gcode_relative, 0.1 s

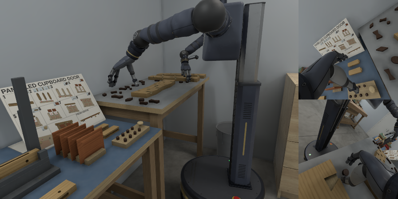R 254 -332 866, -1 5 -100, -26 96 5, 44, tips 16 17 125, 23 76 125, 7 77 125, -10 40 65, -22 40 58. L 470 384 972, 0 0 -100, -100 0 0, 96, tips 15 12 123, 21 -106 124, 4 -106 125, -13 -107 122, -28 -104 102. Base. Camera 92 1173 1133, 30 -91 -27, -95 -30 -5

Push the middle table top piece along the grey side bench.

T1 G91 G1 X0.2 Y0.0 Z6.4 A0.0 B0.0 C0.0 S43.8
T1 M100 (ring) 0.0 0.1 0.9
T1 M100 (little) 0.8 -1.0 0.9
